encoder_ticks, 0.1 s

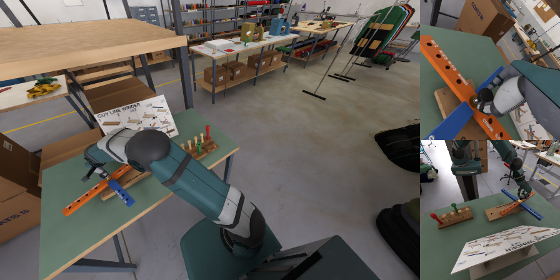R joints -42 44 80 19 0, 566 470 125, 0 0 -100, 75 66 0, 18, tips 15 23 124, 15 68 125, 7 45 63. Torso joints 651. Base. Head -25 47. Camera 12 139 753, 62 -30 -73, -43 -90 0
1575,2551,2958,2265,2048,18,15,23,124,15,68,125,7,45,63,651,0,0,2048,1758,2579

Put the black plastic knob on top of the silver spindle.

1575,2554,2958,2262,2048,3,16,33,122,17,59,123,7,45,63,651,0,0,2048,1760,2580
